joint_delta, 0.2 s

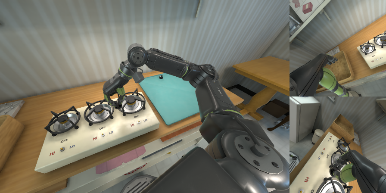R joints 86 48 -67 114 101 -73 -8, 410 -93 1042, 0 1 -100, 28 96 1, 6, tips 15 35 124, 24 57 125, 5 56 125, -10 43 56, -22 42 51. L joints 27 123 19 101 122 -89 19, 304 388 1288, 0 0 -100, -100 0 0, 96, tips 15 12 123, 21 -106 124, 4 -106 125, -13 -107 122, -28 -104 102. Torso joints 385. Base. Head -32 43. Camera 92 -43 1359, 62 -38 -68, -52 -85 0

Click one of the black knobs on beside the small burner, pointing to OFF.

R517394470480453523565494t501518493i499492497m500490495r500499500l500500500 L497503503494503499497500 T498 B500500500
